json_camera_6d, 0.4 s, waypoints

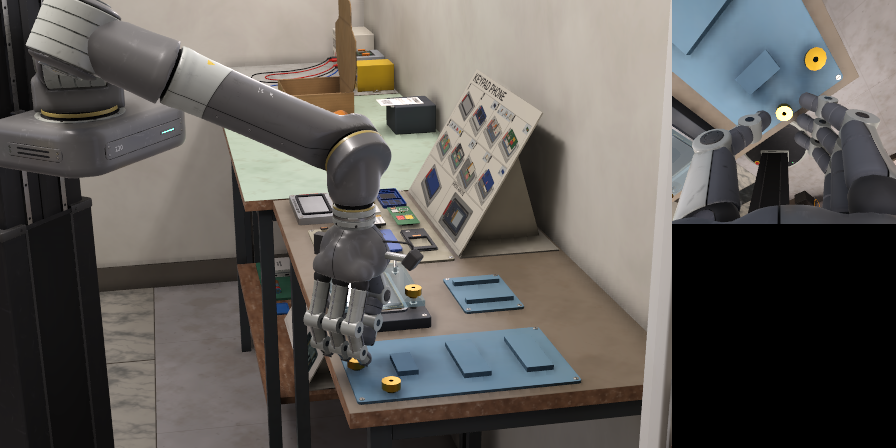R 29 165 1606, 2 95 32, -54 28 -79, 35, tips 0 -30 176, 30 28 178, 0 28 178, -30 28 178. Camera 1523, -2 -95 -32
{"arm": {"position": [0.029, 0.165, 1.606], "rotation": [0.840, 0.156, -0.519, -0.542, 0.283, -0.791], "gripper": 0.035, "thumb": [0.000, -0.030, 0.176], "index": [0.030, 0.028, 0.178], "middle": [0.000, 0.028, 0.178], "ring": [-0.030, 0.028, 0.178]}}

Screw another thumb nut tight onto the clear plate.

{"arm": {"position": [0.029, 0.188, 1.613], "rotation": [0.840, 0.155, -0.520, -0.542, 0.283, -0.791], "gripper": 0.035, "thumb": [0.000, -0.031, 0.175], "index": [0.030, 0.027, 0.178], "middle": [0.000, 0.028, 0.178], "ring": [-0.030, 0.027, 0.178]}}
